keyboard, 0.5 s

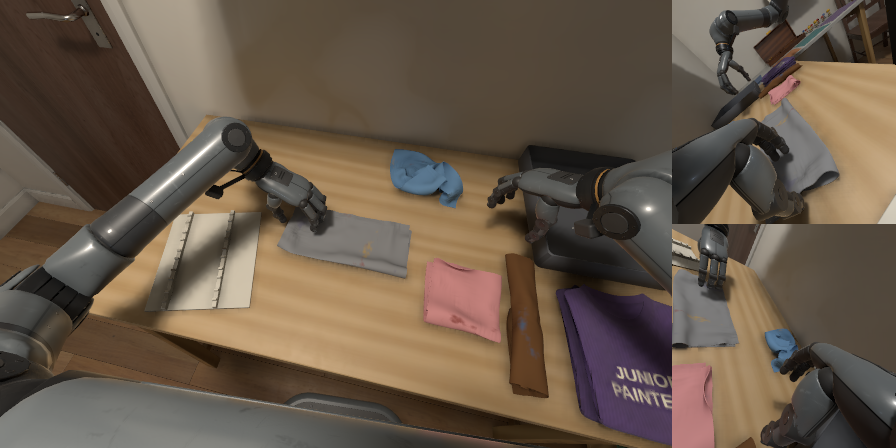R 330 460 337, -1 100 3, -43 -3 90, 72, tips 17 2 124, 28 91 125, 6 91 124, -16 91 121. L -82 544 390, 9 100 -2, -97 9 24, 57, tips 17 -10 123, 27 -84 125, 6 -83 124, -16 -82 121. Base. Head 8 55. Camera 580, 0 82 57, 100 0 0

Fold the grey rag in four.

L> d3 r1 i1 j2
